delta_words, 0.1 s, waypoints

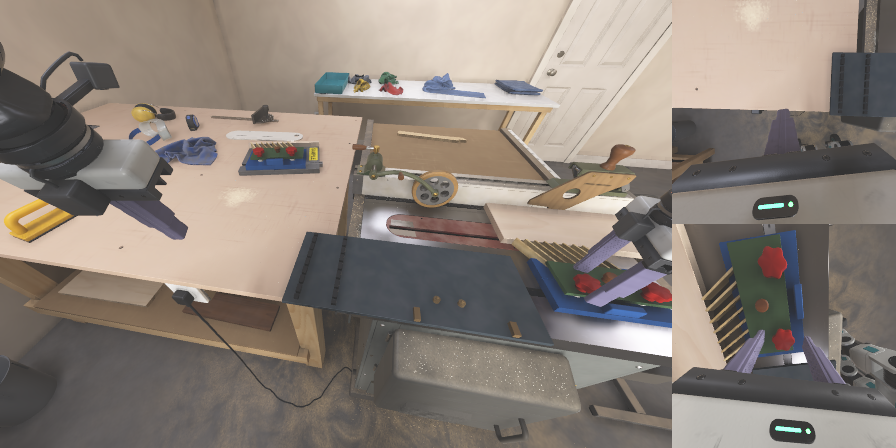R 508 393 242, 0 100 0, -43 0 -90, 71. L -260 260 256, 0 95 31, 100 0 0, 0. Base. Head 0 44. Camera 1374, 0 69 72, 100 0 0

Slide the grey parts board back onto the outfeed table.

R left 3 up 16 ccw 4 L tipaway 0 open 1 B500500500 E505499
